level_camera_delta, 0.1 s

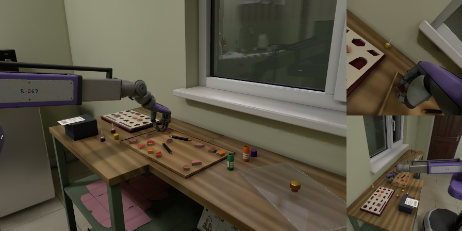R -67 403 1138, 3 100 2, 82 -4 57, 16, tips 15 32 122, 24 63 122, 6 62 124, -9 31 76, -18 32 69. Base. Camera 429, -1 29 96, 100 3 0

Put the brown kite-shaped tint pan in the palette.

R500499500500500500485t500503499i500500500m500497499r500500498l501500499
